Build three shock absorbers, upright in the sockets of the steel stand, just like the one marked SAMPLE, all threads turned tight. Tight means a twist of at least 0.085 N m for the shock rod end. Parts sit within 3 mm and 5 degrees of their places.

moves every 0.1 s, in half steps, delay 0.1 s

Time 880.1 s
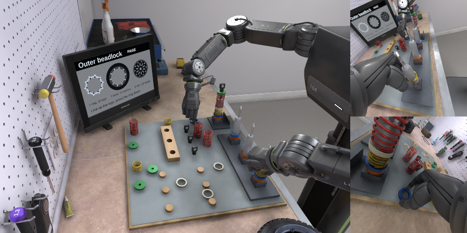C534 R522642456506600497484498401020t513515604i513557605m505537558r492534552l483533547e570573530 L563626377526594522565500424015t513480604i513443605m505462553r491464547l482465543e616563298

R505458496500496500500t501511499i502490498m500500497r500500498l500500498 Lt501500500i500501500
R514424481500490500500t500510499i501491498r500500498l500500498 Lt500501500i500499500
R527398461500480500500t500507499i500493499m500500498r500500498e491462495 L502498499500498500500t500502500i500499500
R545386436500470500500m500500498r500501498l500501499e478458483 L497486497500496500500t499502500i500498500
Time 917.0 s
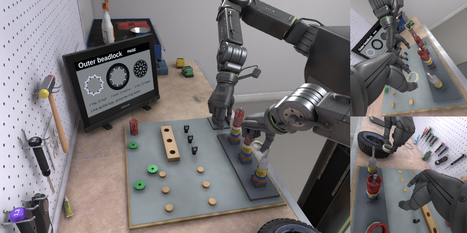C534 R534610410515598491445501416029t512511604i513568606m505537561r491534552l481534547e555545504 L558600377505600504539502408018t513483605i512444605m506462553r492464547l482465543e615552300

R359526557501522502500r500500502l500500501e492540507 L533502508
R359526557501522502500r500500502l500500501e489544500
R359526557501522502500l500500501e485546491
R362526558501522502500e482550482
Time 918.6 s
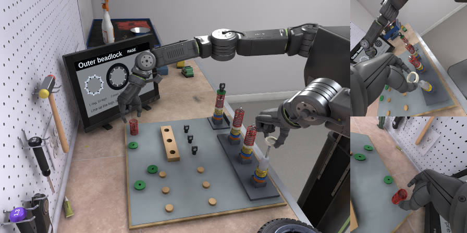C534 R464628437512598487424500435028t512511604i513568606m505536562r492534556l482533550e546574480 L563600378506600504535502406018t512484604i512445605m506463554r492464548l482465544e617553299

hold
R504498500
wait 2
R507496501
hold
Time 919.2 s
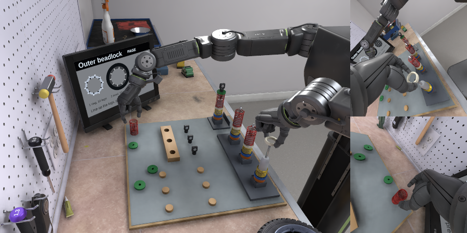C534 R464628437511598487424500435028t512511604i513568606m505536562r492534556l482533550e546574480 L563600378506600504535502406018t512484604i512445605m506463554r492464548l482465544e617553299

hold
hold
hold
R507508501t500505500i500495500 L502520499e496500502
R509516501 L500542500
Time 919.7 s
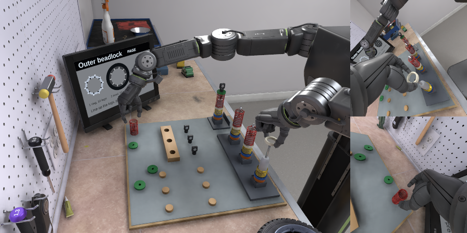C534 R464627437511598487424500435028t512511604i513568606m505536562r492534556l482533550e546574481 L563600378506600504535502406018t512484604i512445605m506463554r492464548l482465544e617553299

R511522500t500505500i500495500 L500562500
R508518499t500504500i500494500 L501566502
R506512500t500504500i500494500 L503560501
Rt500504500i500494500 L503548501500500500500
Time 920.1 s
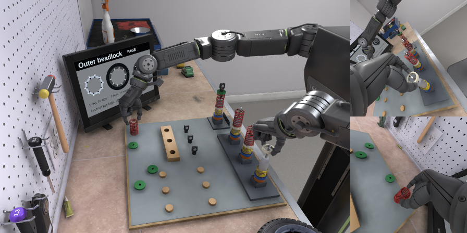C534 R465631437511598487424500435018t512518605i513560606m505536562r492534556l482533550e547576481 L563611378506600504535502406018t512484604i512445605m506463554r492464548l482465544e615556299

Rt500504500i500493500 L503540501502500495500
Rt500501500i500497499 L500534500504500490500
Rt501505499i501493498r500500499l500500499 L498532501509500479500
Rt501508498i501492497m500500497r500500497l500500498 L497532499510500472500
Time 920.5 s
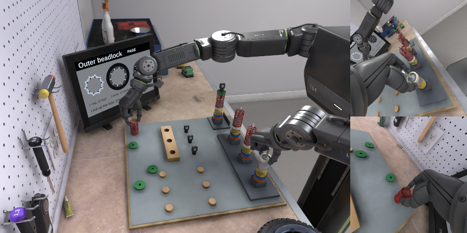C534 R465631437511599487424500435016t512518605i513558606m505536562r492534556l482532550e547576481 L563616378510599506535502406018t512484604i512445605m506463554r492464548l482465544e613559299

Ri501492498l501500498 L496532500512500467500
Rt501509498l501500498 L497532499511500469500e467516514
Rm500500497r500500498l501500498 L498522501509500479500
Rr500500498l500500498
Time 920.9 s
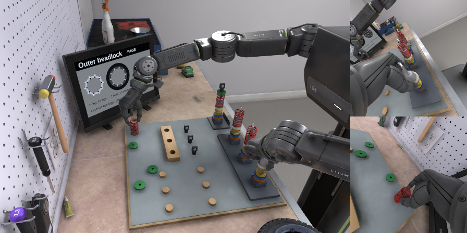C534 R465631437511599487424500435015t513519604i513557605m505536559r492533553l483533548e547576481 L562622378527595512535502406018t512484604i512445605m506463554r492464548l482465544e609561301

L503502501
Rt500508498m500500497r500500498l500500498
hold
hold
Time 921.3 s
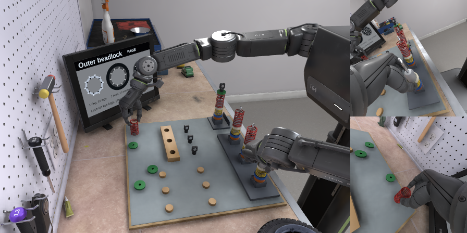C534 R465631437511598487424500435015t513519604i513557605m505537556r492533551l482533546e547576481 L563623378530595513535502406018t512484604i512445605m506463554r492464548l482465544e608562301

R519482492 Lt500496499i501504499
R536466481t500508499m500501499r500501499l500501499 Lt500501500i500501500
R567450464e507440575 Li500499500
R596444448e513422575 L501496502498498501500t500501500i500498500
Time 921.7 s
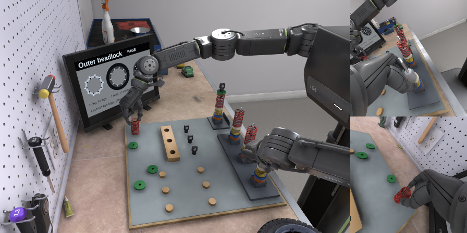C534 R469627434511599487424500435016t512519604i513557605m505537554r492534549l482533545e547571488 L562623378530595513535502407020t512485604i512444606m506462554r492464548l482465544e608562301

R616440436e517412564 L485480500498496501500t500502500i500498500
R627440429r500501499l500501499e518412544 L464460495498494501500t500503500i500497500
R630440426e519410525 L429442494497488503500t500507500i500490500m500501503r500500501l500500501
R630442426e518410508 L397428496497482508500t500505500m500500505r500503503l501502503
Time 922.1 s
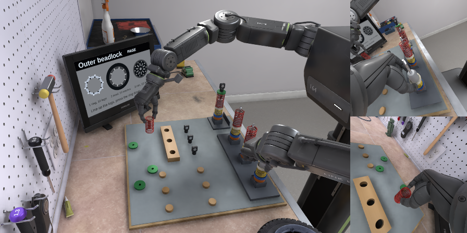C534 R485619425510599487424500435016t512519604i513557605m505537554r492535549l482534544e550556498 L559619377529595513537501407023t512487604i512441605m506463554r492464548l481465544e606560302

R630440426 L376422497494474511500t501501500m500500505r500502505
R630442426 L365420497493468514500m499500505r500501503l500501502
R630442426 L360420496491466515500r500500502l500500501e442456547
R631442425 L361422498490466513500t500499500m500500503r500500502l500500501e438456555
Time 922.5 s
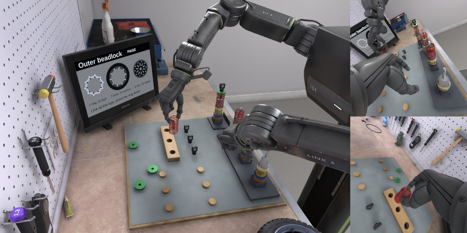C534 R506610413511599487424500435016t512519604i513557605m505537554r492535548l482535544e553542496 L539607376522596514550501413030t513490604i512433605m505463560r492466552l482467547e598554308

R631444423 L361424498490470513500l500500501e432456566
R631444423 L367430498491474510500m500500501r500500502l500500501
R629446424e519438445 L390448499r500500502l500500501
R629446424e521440440 L420468500l501500501
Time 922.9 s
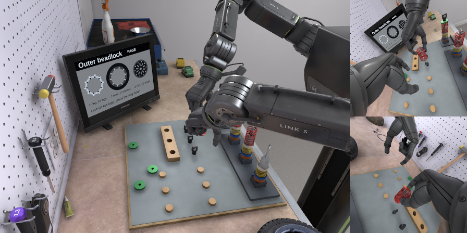C534 R527601400511599487424500435016t512519604i513557605m505537554r492535548l482535544e556530489 L516595376515598512563500423029t513489604i512433605m505463562r492467554l482467548e587548319

R631448423e524442432 L455486501l501500501
R631450423e527448429 Ll501500501
R628454427e528452426 L496498500l500500501
R621462431e530458425 Ll500500501
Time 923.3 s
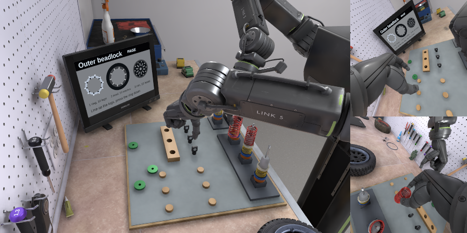C534 R547592387511599487424500435016t512519604i513557605m505537554r492535548l482535544e561521478 L508593376514598512565500424029t513489604i512433605m505463562r492467555l482467549e584548323

R599478445e523470435
R572492460e516484448
R541500479e507494469
hold
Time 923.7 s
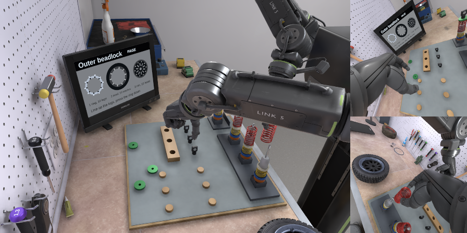C534 R563589378511599487424500435016t512519604i513557605m505537554r492535548l482535544e565517468 L508593375514598512565500424029t513489604i512433605m505463562r492467555l482467550e584548323

hold
hold
hold
hold
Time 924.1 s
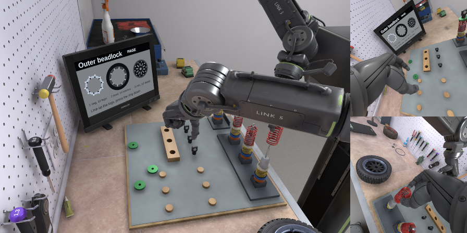C534 R564589378511599487424500435016t512519604i513557605m505537554r492535548l482535544e565516468 L508593375514598511565500424029t513489604i512433605m505463562r492467555l482467550e584548323

hold
hold
R499500503
hold
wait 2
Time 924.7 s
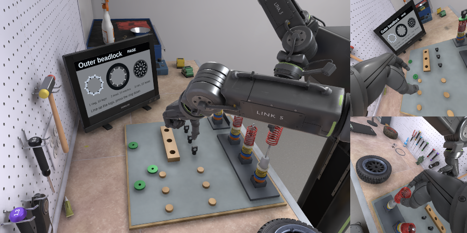C534 R563589378511599487424500435016t512519604i513557605m505537554r492535548l482535544e565517468 L507593375514598511565500424029t513489604i512433605m505463562r492467555l482467550e584548323

hold
R501522502
R499544503
R499564503
R501570502
